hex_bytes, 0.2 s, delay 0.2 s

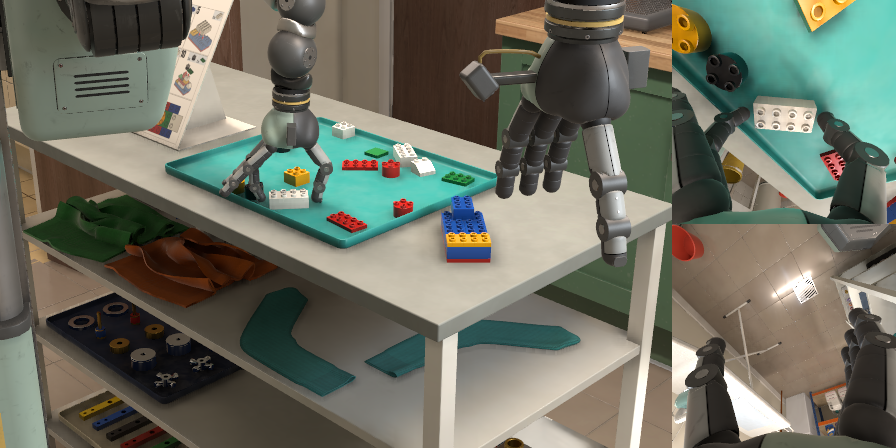R 188 357 838, 0 100 0, -29 0 96, 126, tips 0 -75 145, 23 74 147, 0 74 147, -23 74 147. L -84 676 1666, -5 100 0, 100 5 7, 73, tips 0 46 145, 23 -99 132, 0 -45 146, -23 -103 129. Base. Camera 702, 0 40 92, 100 1 0

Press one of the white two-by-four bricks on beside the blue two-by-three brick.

80080080080080080000080080080080080080080080080080080080080080080080080080089D8007A4800800800800800813800800800800800800800
